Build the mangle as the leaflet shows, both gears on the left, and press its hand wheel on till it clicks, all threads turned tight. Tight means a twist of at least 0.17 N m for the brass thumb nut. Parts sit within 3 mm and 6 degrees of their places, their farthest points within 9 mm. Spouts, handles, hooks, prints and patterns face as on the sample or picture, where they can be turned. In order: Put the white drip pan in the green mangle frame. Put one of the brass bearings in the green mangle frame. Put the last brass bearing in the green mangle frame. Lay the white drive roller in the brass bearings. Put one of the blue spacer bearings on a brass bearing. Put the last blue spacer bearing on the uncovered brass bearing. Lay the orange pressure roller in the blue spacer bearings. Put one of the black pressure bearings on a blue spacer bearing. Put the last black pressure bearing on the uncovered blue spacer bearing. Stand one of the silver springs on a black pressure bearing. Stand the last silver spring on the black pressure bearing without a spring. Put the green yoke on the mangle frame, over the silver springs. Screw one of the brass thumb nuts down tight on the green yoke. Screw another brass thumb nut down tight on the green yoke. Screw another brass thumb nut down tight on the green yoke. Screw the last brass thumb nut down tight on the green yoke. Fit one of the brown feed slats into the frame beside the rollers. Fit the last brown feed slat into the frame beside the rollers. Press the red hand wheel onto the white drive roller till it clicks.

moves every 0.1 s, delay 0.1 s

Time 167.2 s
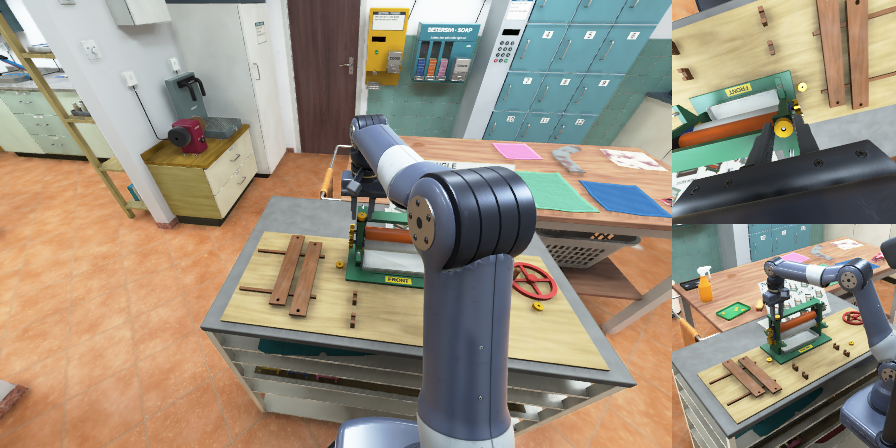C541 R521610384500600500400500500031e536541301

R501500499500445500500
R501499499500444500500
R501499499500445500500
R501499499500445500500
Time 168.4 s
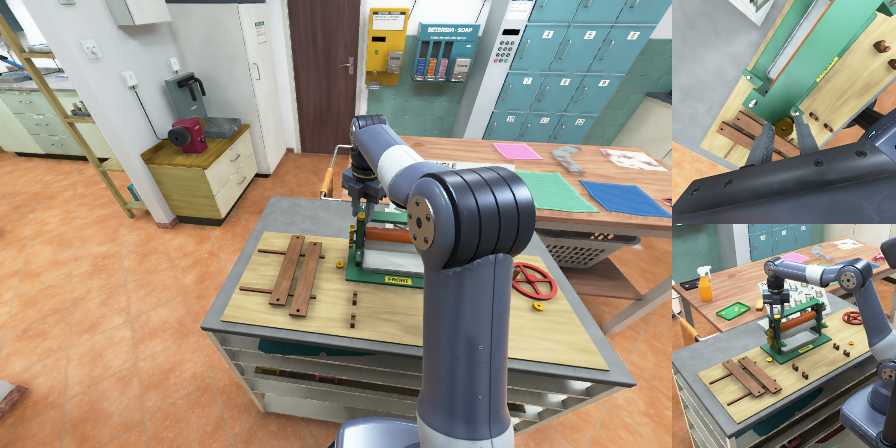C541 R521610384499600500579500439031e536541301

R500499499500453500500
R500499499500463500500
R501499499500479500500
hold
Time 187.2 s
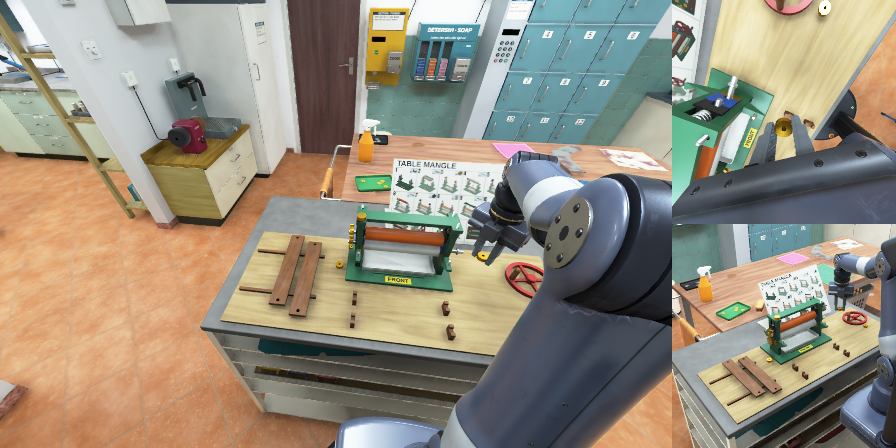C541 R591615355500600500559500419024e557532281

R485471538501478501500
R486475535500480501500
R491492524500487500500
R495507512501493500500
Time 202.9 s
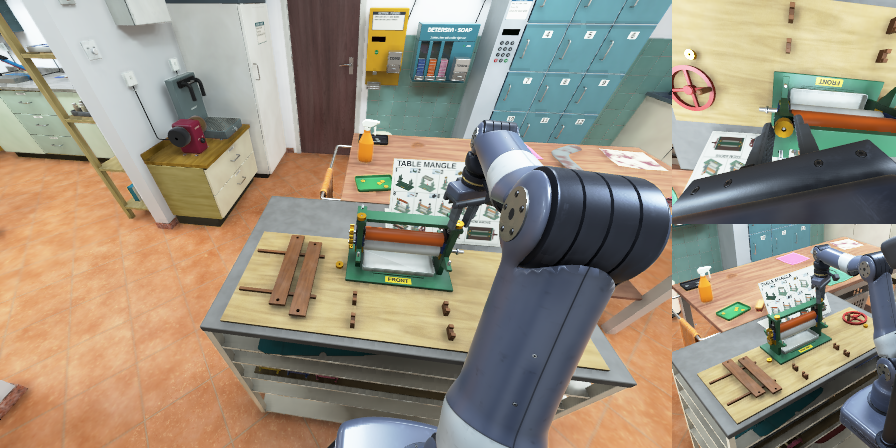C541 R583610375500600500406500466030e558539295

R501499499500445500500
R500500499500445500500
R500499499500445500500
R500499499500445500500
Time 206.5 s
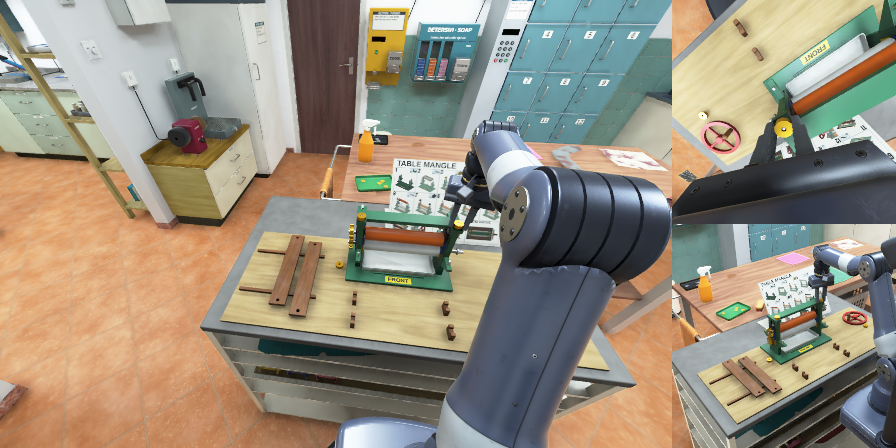C541 R583610375500600501414500551024e558539295

R500499499500556500500
R500499499500555500500
R500499499500556500500
R500499499500556500500
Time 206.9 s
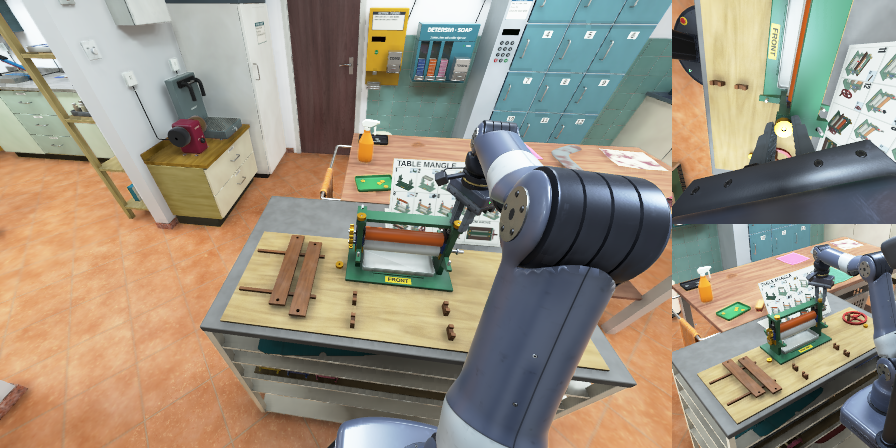C541 R583610375500600500479500598024e558539295

R500499499500554500500
R500499499500554500500
R500499499500555500500
R500499499500556500500
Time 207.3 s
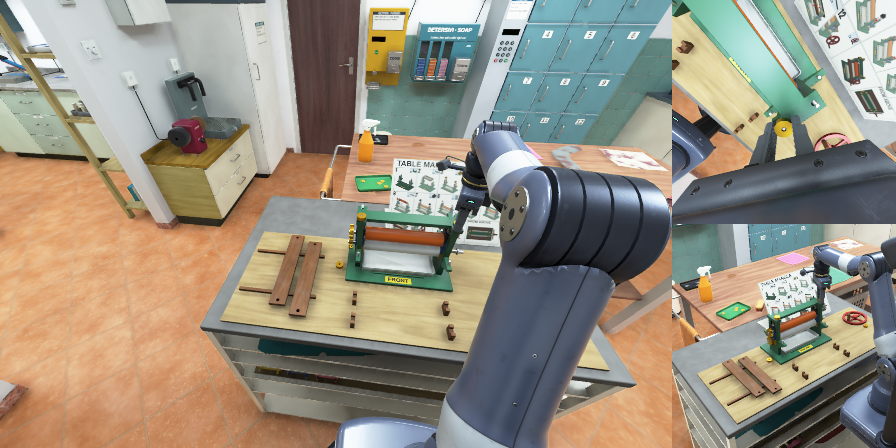C541 R583610375500600500558500581024e558539295

R500499499500556500500
R500499499500552500500
R500499499500544500500
R500499499500530500500
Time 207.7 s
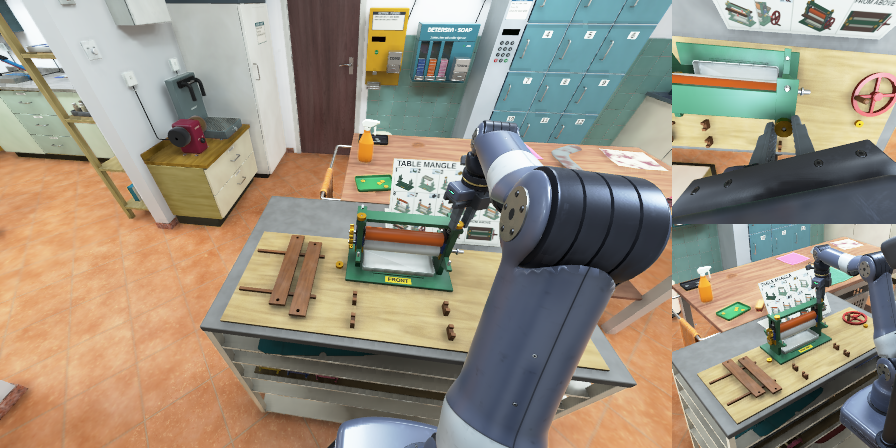C541 R583610375500600500599500513024e558539295

R500499499500513500500
hold
hold
R500499499500500500510
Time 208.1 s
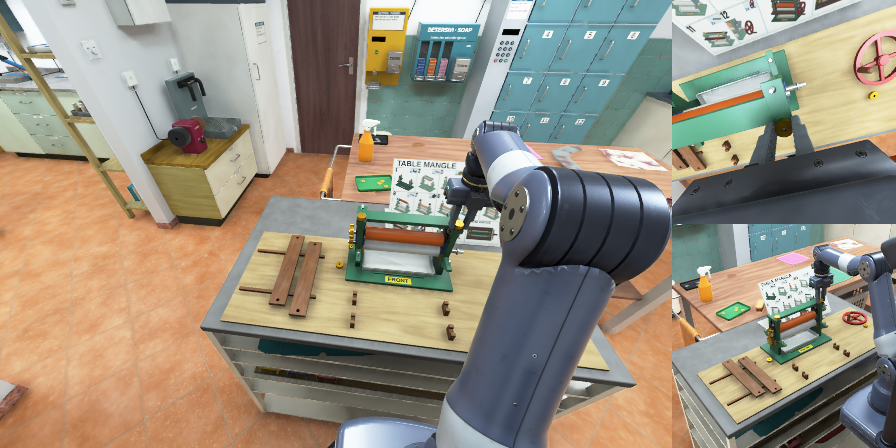C541 R583610375500600500599500486024e558539295

R500499499500500500507
hold
hold
R501500499500498500500
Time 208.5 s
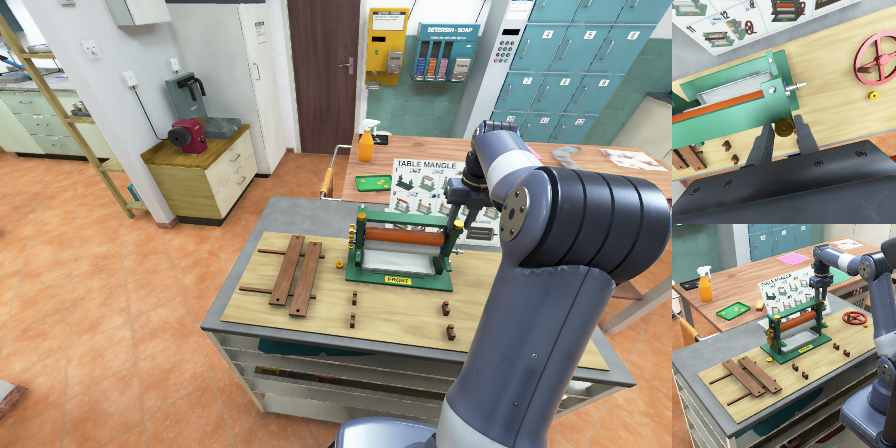C541 R583610375500600500599500486031e558539295

R501500499500489500500
R500499499500477500500
R500499499500464500500
R500499499500454500500
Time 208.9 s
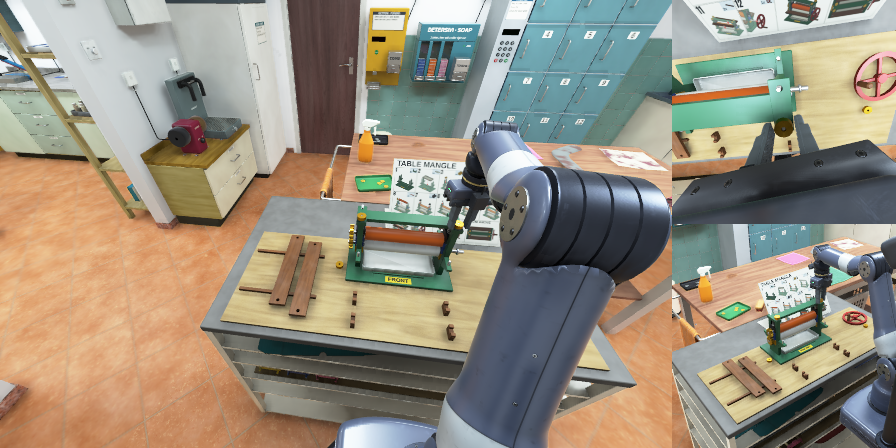C541 R583610375500600500599500510031e558539295

R500500499500449500500
R500500499500448500500
R500499499500447500500
R500499499500448500500
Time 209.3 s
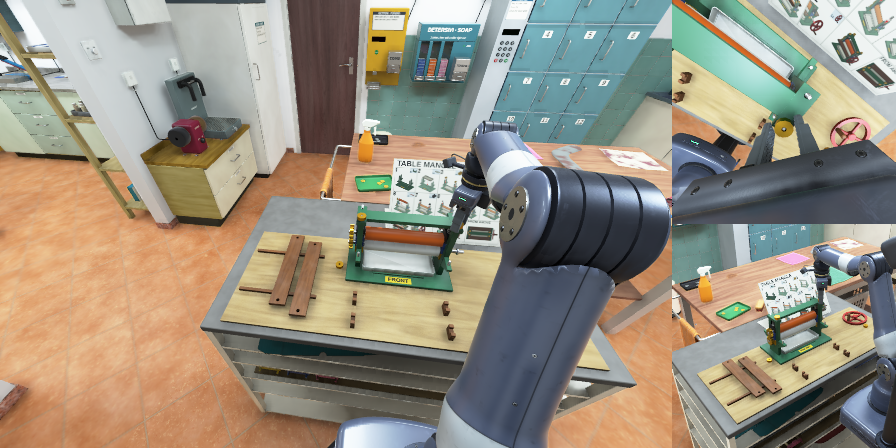C541 R583610375500600500565500576031e558539295

R500499500500448501500
R500500500500447501500
R501500499500447500500
R500499498500447500500
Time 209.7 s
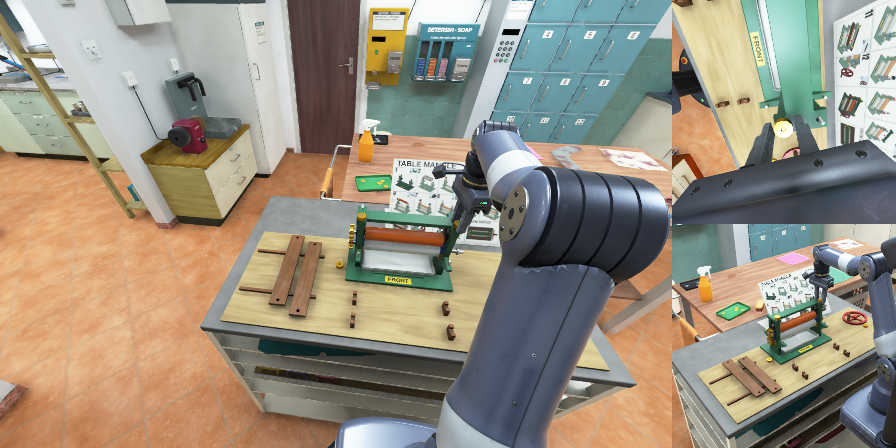C541 R583610376500600500492500600031e558539296

R500499499500448500500
R500499499500448500500
R500500499500447500500
R500499499500448500500
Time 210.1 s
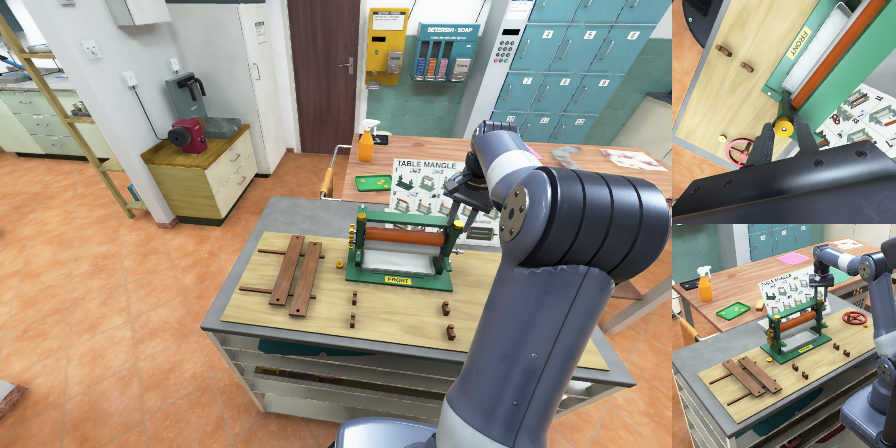C541 R583610375500600500424500565031e558539295

R500499499500447500500
R500499499500450500500
R500500499500459500500
R500500499500470500500
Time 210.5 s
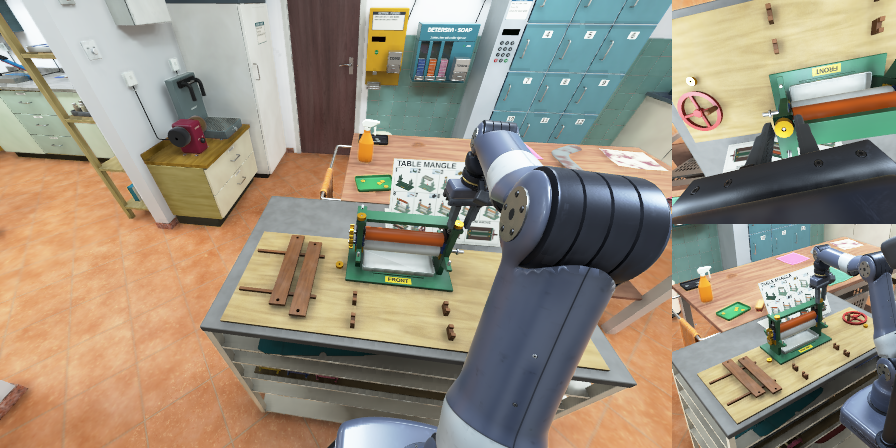C541 R583610375500600500400500495031e558539295

R500499499500484500500
hold
hold
R501500499500500500487
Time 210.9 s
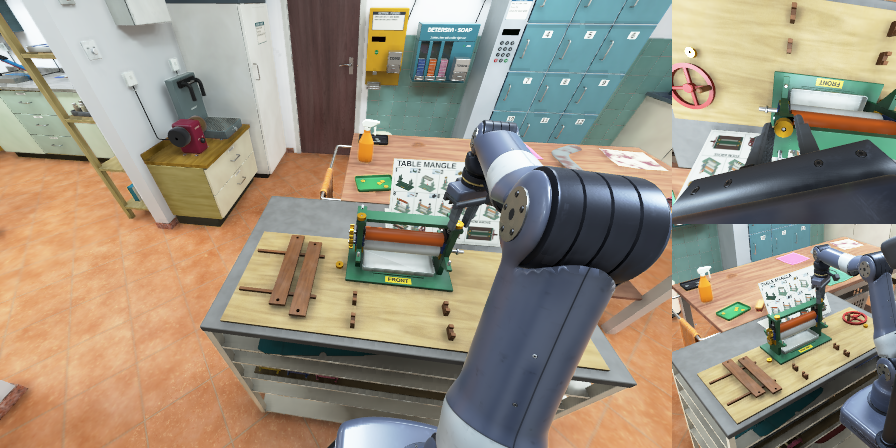C541 R583610375500600500403500474031e558539295

hold
hold
hold
hold
hold
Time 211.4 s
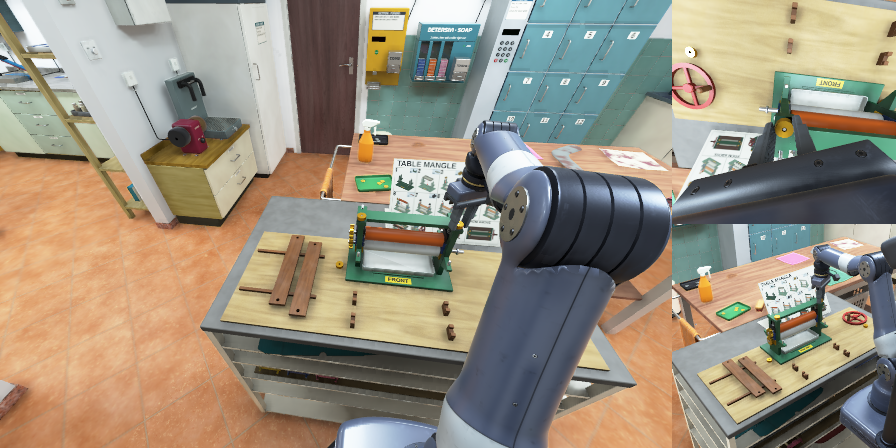C541 R583610375500600500403500474023e558539295

R500499500500502500500
R500499500500511500493
R500499500500522500504
R500499500500536500500
